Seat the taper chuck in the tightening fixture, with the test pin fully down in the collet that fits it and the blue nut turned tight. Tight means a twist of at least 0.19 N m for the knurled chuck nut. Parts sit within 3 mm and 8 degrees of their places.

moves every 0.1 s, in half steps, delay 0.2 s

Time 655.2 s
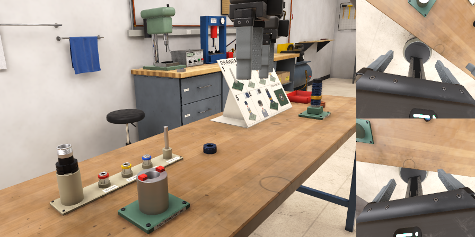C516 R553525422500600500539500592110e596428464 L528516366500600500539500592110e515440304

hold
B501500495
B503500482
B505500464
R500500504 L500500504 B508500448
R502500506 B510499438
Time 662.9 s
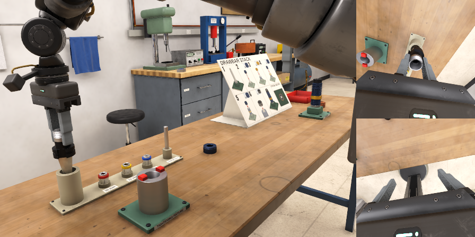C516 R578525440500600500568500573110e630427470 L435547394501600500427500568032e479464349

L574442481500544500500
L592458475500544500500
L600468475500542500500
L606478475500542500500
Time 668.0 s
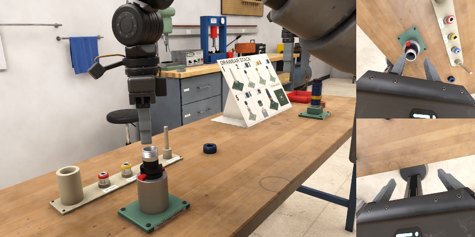C516 R578524439500600500568500573110e630427470 L480549389500600500491500600047e478460333

L449548597500484500500
L451556591500486502500
L453566586500486502500
L461570572502488502500
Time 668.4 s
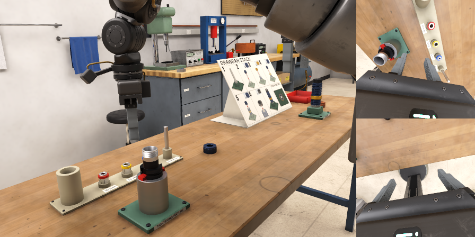C516 R578525440500600500568500573110e630427470 L471555406501600500481500598047e479465348

L473570550502488502500
L484560528
L494542510
L498524502500498500500
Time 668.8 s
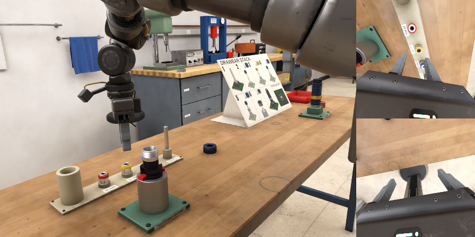C516 R578525440500600500568500573110e630427470 L463568421500600500473500596047e480476365

hold
hold
hold
hold
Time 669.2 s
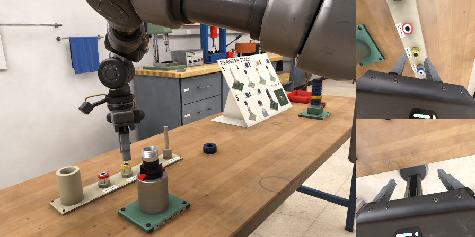C516 R578525440500600500568500573110e630427470 L462574422500600500471500596047e480480367

L500514500
L500528500
L500538500
L500536500
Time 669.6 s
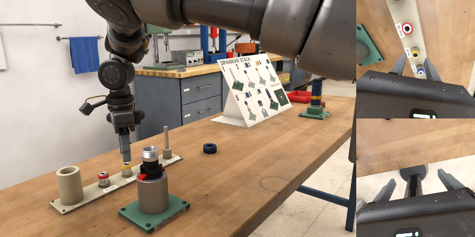C516 R578525440500600500568500573110e630427470 L462576422500600500471500596047e480482367

L500524500
hold
hold
L500500500502500500467
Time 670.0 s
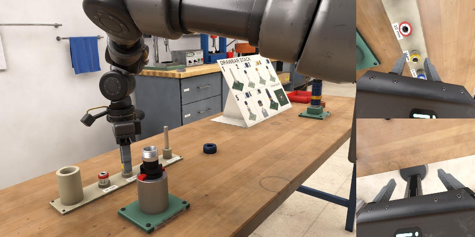C516 R578525440500600500568500573110e630427470 L462581422500600500471500596047e479485368

hold
hold
hold
hold
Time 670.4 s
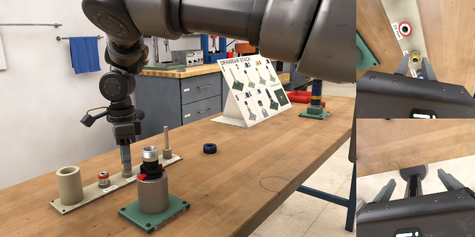C516 R578525440500600500568500573110e630427470 L462581422500600501471499596026e479485368

hold
L500496498500498500490
L500478498500490500500
L502456498500480500500
L506424492500472500500
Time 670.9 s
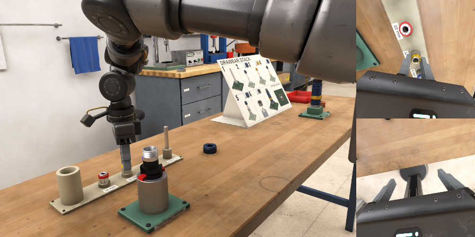C516 R578525440500600500568500573110e630427470 L462580422500600501468500595025e479484367

L512402480498470500500
L520394464500468500500
L529400444500466500500
L537412428500466500500
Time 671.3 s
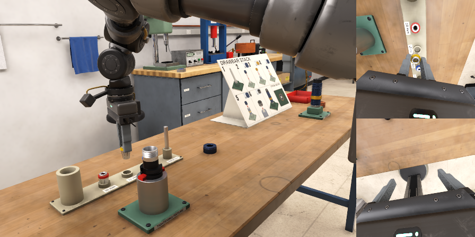C516 R578525440500600500568500573110e630427470 L464563419500600501450499587025e479474361

L543424418498466500500e499444412
L547436410498466498500e507440408
L549446405498466498500e509448402
L553458401500466498500e505468400
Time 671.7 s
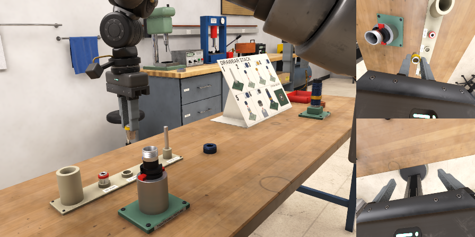C516 R578525440500600500568500573110e630427470 L472547403499600501431499573025e479463343

L551472405500468498500e501486404
L539492424498472498500
L525510452498478498500
L512520478498486498500
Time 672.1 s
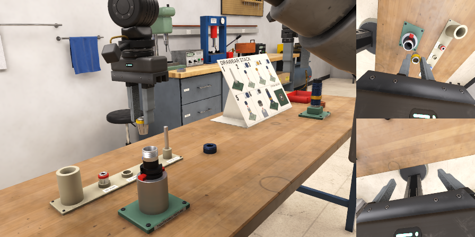C516 R578524439500600500568500573110e630427470 L481541385499600501417499556025e479458325

L504522494
hold
L500506500
hold
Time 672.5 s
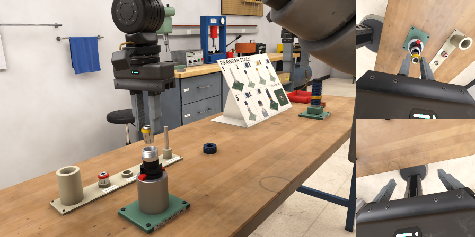C516 R578525440500600500568500573110e630427470 L483545382500600500414500551025e478461323

hold
hold
L502510500
L502522500
L502532500
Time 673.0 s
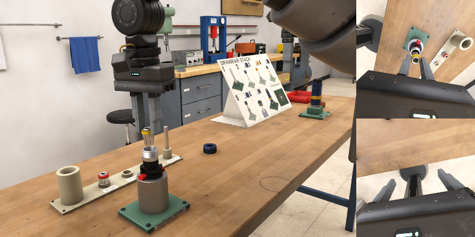C516 R578525440500600500568500573110e630427470 L483545382500600500414500551025e478461323

L500534500
L500530500
L502522500
hold
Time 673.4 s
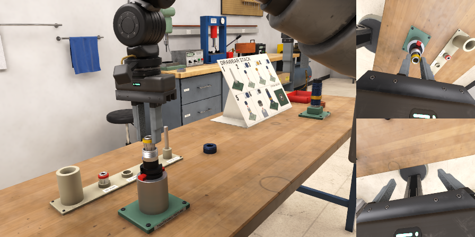C516 R578525440500600500568500573110e630427470 L483551382500600500414500551025e476465324

L502504498
L502504498500500500500
hold
hold
